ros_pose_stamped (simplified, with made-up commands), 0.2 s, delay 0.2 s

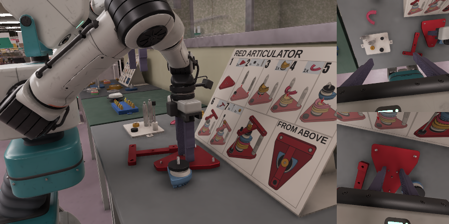R 412 -196 932, 0 0 -100, -3 -100 0, 43. L 367 67 1173, 0 0 -100, 0 -100 0, 128. Base. Camera 127 -811 1238, 35 90 -25, 92 -38 -7
right_pose: {position: {x: 0.4123, y: -0.1964, z: 0.9321}, orientation: {x: 1.000, y: -0.014, z: -0.001, w: 0.001}}
right_gripper: {position: 0.0427}
left_pose: {position: {x: 0.3665, y: 0.0669, z: 1.1734}, orientation: {x: 1.000, y: 0.000, z: 0.000, w: 0.000}}
left_gripper: {position: 0.1280}
base: {forward: 0.0000, left: 0.0000, turn_left: 0.000}

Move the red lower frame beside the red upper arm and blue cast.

right_pose: {position: {x: 0.4042, y: -0.2069, z: 0.9619}, orientation: {x: 1.000, y: -0.015, z: -0.001, w: 0.002}}
right_gripper: {position: 0.0428}
left_pose: {position: {x: 0.3667, y: 0.0669, z: 1.1735}, orientation: {x: 1.000, y: 0.000, z: 0.000, w: 0.000}}
